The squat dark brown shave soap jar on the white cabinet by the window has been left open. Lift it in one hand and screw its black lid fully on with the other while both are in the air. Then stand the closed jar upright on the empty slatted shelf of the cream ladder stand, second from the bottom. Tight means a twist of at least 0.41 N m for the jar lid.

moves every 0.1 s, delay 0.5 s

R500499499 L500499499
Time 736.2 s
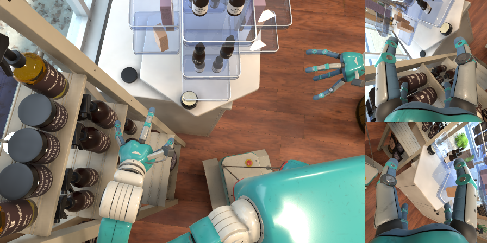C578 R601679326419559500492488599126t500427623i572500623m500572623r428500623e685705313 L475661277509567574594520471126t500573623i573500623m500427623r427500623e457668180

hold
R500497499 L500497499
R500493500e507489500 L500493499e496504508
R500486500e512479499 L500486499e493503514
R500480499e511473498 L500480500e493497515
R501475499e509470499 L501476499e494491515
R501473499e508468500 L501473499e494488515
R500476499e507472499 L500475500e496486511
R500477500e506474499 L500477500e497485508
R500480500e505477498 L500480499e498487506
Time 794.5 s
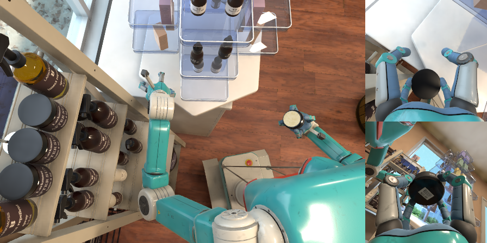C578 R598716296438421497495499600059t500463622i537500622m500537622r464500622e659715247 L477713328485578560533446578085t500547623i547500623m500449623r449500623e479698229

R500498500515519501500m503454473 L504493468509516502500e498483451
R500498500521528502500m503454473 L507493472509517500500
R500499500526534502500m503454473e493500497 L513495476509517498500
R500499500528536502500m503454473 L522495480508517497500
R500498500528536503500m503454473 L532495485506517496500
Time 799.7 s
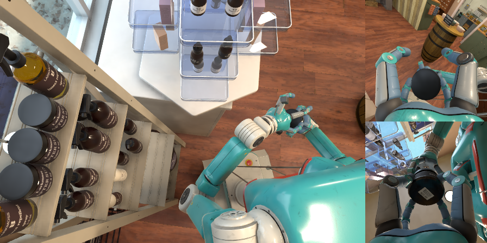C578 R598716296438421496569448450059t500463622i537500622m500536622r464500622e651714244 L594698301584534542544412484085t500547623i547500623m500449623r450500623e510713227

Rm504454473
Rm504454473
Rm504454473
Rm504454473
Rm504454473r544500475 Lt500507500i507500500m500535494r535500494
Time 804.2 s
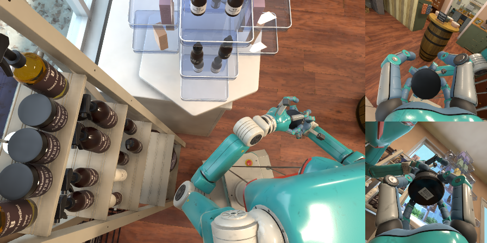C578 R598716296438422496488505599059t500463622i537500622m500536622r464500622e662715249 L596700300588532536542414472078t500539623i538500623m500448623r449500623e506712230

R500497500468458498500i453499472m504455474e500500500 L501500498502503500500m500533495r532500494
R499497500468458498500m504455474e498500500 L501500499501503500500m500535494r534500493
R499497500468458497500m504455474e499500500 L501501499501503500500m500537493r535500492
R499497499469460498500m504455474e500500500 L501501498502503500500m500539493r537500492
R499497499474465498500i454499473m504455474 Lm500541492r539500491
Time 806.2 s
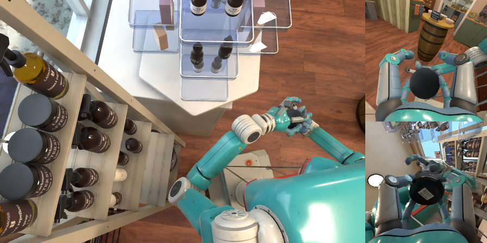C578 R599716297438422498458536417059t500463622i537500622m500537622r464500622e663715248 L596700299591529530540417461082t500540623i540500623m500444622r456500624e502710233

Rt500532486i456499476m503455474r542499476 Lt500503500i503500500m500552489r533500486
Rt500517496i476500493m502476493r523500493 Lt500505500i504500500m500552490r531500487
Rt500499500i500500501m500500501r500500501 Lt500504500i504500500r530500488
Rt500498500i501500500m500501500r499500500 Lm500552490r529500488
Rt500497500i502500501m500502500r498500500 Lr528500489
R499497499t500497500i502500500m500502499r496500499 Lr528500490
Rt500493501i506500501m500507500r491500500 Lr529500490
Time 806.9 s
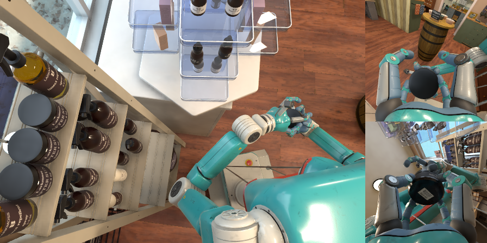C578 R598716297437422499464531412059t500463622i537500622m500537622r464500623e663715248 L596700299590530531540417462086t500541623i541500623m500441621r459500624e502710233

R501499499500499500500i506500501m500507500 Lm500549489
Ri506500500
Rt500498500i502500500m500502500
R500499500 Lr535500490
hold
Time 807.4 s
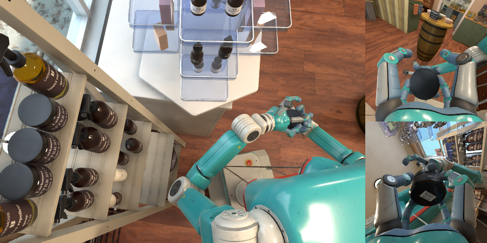C578 R598716296439421497465530411068t500459623i542500622m500541623r461500623e662715249 L597700299591529529539417461086t500544623i544500623m500444622r455500623e502710234

Lr536500490
Lr537500490
hold
Rt500499500i501500500m500501500r499500500 Lr538500490
R504504500t500498500i502500500m500502500r498500500 L495495499
R510512500 L489491498499499501500r539500489
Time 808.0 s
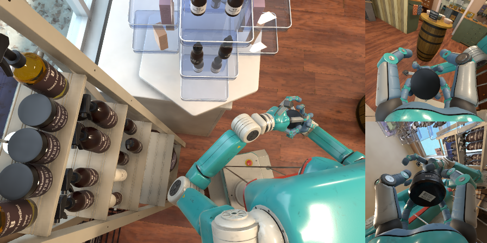C578 R598716296439421497466530411079t500453623i547500623m500547623r454500623e663715249 L597700299592529528538417460084t500544623i544500623m500446623r452500623e501710234

R515518501r498500500 L479498495498496502500r540500489
R518521501 L469512491497492504500
R516519500 L463523487496490505500
R511514500 L460527486495489506500
R506507501 L459529486495489506500
L458530486495488506500
L458529486495488507500
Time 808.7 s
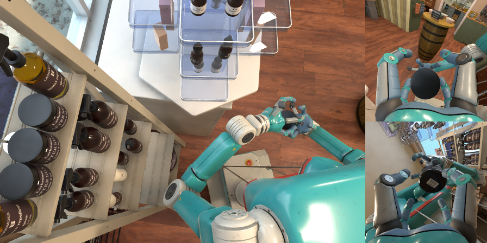C578 R603722297439421497466530411083t500452623i548500623m500548623r452500623e663715252 L590700298590531532542417463084t500544623i544500623m500446623r452500623e498709232

L458530486495487507500
L459530486495487506500
L458530486495487506500
L458529486496487506500
L458529486496486506500
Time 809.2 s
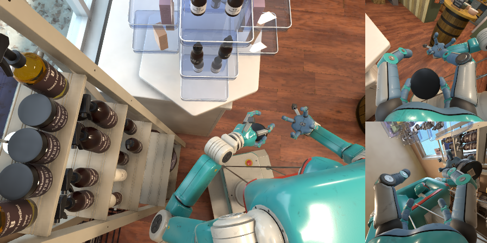C578 R607727297439421497466530411083t500452623i548500623m500548623r452500623e662714258 L567716291577544546557420482084t500544623i544500623m500446623r453500623e488705209

L459530486496486507500
L459530486496486507500
L459530486496486506500
L459530487497487506500
L459530487496487506500
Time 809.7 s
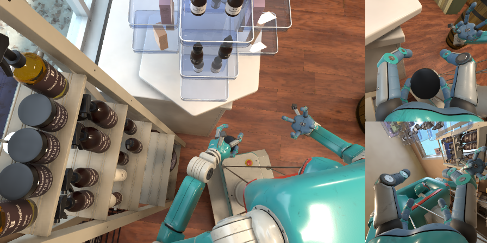C578 R607727297439421497466530411083t500452623i548500623m500548623r452500623e662714258 L543734284558557559568427504084t500544623i544500623m500446623r453500623e484697188

L459529488496488506500
L460529488496488506500
L459530488495488506500
L459530488495489505500
L460530489495489505500
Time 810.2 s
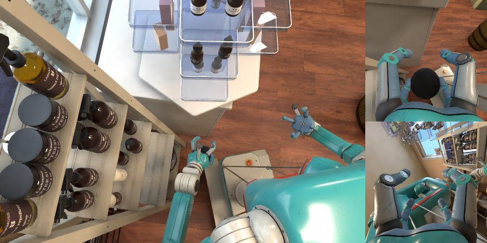C578 R607727297439421497466530411083t500452623i548500623m500548623r452500623e662714258 L520752277534566567572436527084t500544623i544500623m500446623r453500623e488693175

L459531490495489505500
L460531492495490505500
L464530500495491505500
L471529510496492504500
L480525520497495502500
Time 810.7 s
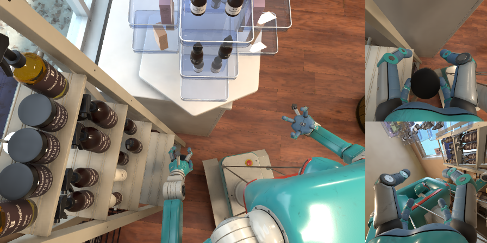C578 R607727297439421497466530411083t500452623i548500623m500548623r452500623e662714258 L497769271512574566570447548084t500544623i544500623m500446623r453500623e492693172

L488522527498497501500
L493518528
L497513525
R501499499 L498508518
L499504510
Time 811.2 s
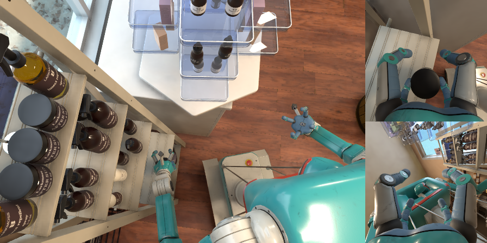C578 R607727297439421497466530411083t500452623i548500623m500548623r452500623e662714258 L477787272495580560564456563084t500544623i544500623m500446623r452500623e494700181

L500503504
L500506501
L500507500
L500507499
L500505499
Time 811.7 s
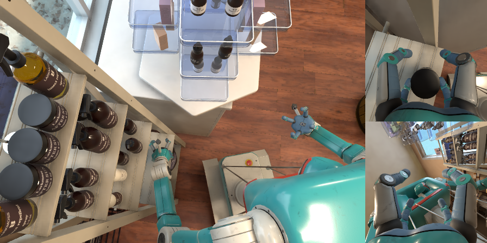C578 R607727297439421497466530411083t500452623i548500623m500548623r452500623e662714258 L474796285493580559564457564084t500544623i544500623m500446623r452500623e493706198

L499504499
L499504498
hold
Lr542500488
hold
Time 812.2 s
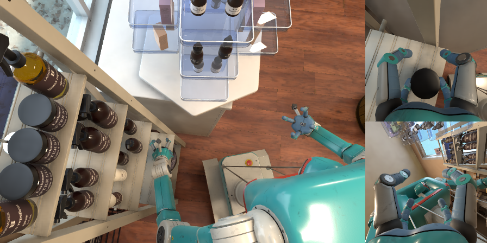C578 R608728297439421497466530411083t500452623i548500623m500548623r452500623e662714258 L474799286493580560564457564084t500544623i544500623m500447623r452500623e492707202

hold
hold
hold
R498499501
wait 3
Lt500507500i507500500m500539492r537500492
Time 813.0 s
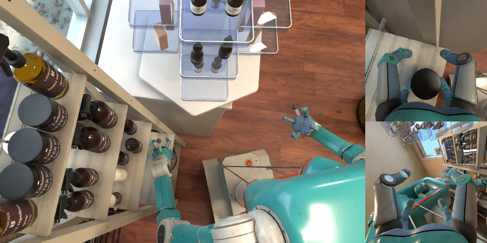C578 R608727297439421497466530411083t500452623i548500623m500548623r452500623e662714258 L474800286493580559563458565082t500544623i544500623m500448623r451500623e492707204

Lt500515500i515500500m500533497r530500496
Lm500532497r528500497
Lm500530498r527500498
Lm500529498r526500498
Lm500528499r525500499
Lm500526499r524500499
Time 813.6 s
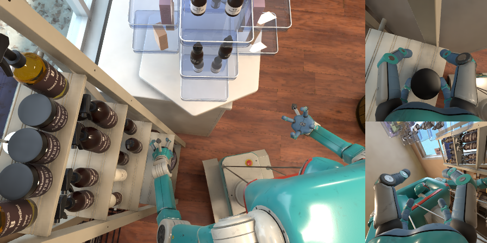C578 R607727297439421496466530411083t500452623i548500623m500548623r452500623e662714258 L474800286493580559563458565083t500545623i545500623m500448623r451500623e492707204

Lm500525499r522500499
Lm500524499r521500499
Lm500522500r519500499
Lm500521500r518500499
Lm500520500r517500499
Lm500518500r515500500
Lm500517500r514500500
Lm500516500r513500500
Lm500514500r511500500
Lm500513500r510500500
Lm500512500r509500500
Lm500510501r508500500
Lm500509501r506500500
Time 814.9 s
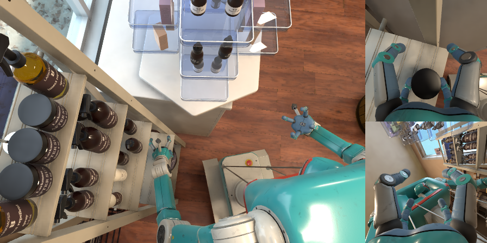C578 R607728297439421497466530411083t500452623i548500623m500548623r452500623e662714258 L474800286493580559563457565097t500559623i558500623m500448624r448500624e492707204

Lm500508501r505500500
Lm500507501r504500500
Lm500505501r503500501
Lm500504501r502500501
Lm500503501r501500501
Lm500502500r499500500
Lm500501500r499500500
Lm500499500r498500500
Lr497500500
Lm500498500r497500500
Lm500497500r496500500
Lm500496499
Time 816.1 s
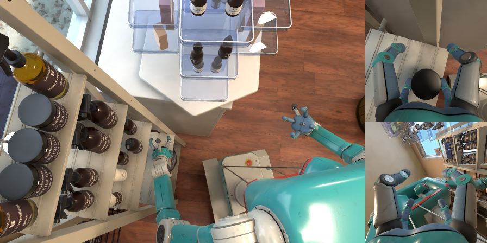C578 R607728297439421497466530411083t500452623i548500623m500548623r452500623e662714258 L474800286493580559563457565098t500559623i558500623m500447624r447500624e492707204

L501498498t500503500i504500500m500492499r494500499
L502491494t500508500i509500500m500488499r490500499
L505483489t500508500i508500500
L514479484m500494500r494500500
L523480482r498500500
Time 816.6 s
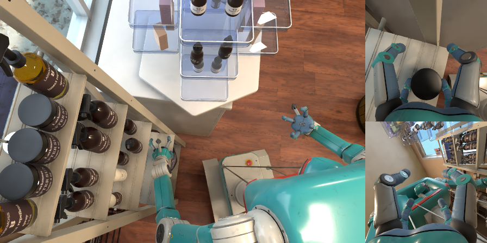C578 R607728297439421497466530411083t500452623i548500623m500548623r452500623e662714258 L474801285494580559563458565100t500559623i558500623m500445624r443500624e491707204

L525482483
L522485486
L517490489
L511494493
L505496497
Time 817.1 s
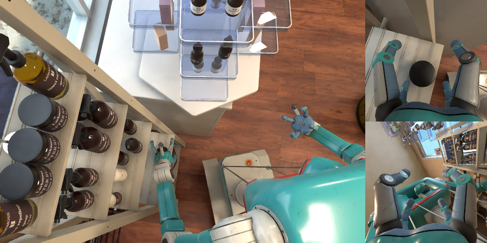C578 R607728297439421497466530411083t500452623i548500623m500548623r452500623e662714258 L478794280494580559563458565121t500567623i567500623m500433623r433500623e495706195

hold
hold
hold
hold
hold
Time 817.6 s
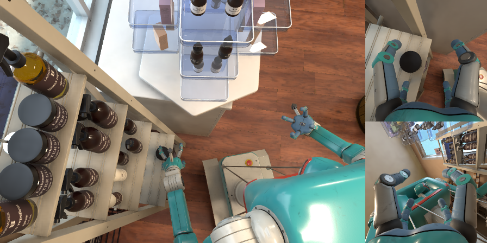C578 R607727297439421497466530411083t500452623i548500623m500548623r452500623e662714258 L487788274493580559563458565121t500567623i567500623m500433623r433500623e505706183

hold
hold
hold
hold
hold
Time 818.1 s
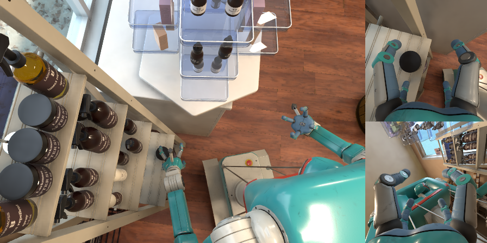C578 R607728297439421497466530411083t500452623i548500623m500548623r452500623e662714258 L488788274493580559563458565121t500567623i567500623m500433623r433500623e506706183

hold
hold
hold
hold
hold
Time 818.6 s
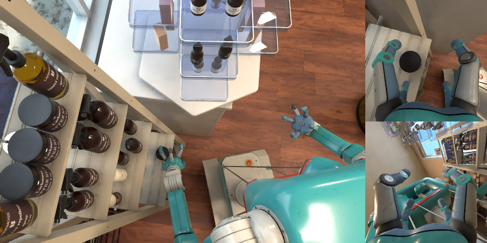C578 R607728297439421497466530411083t500452623i548500623m500548623r452500623e662714258 L488788274493580559563457565121t500567623i567500623m500433623r433500623e506706183

done
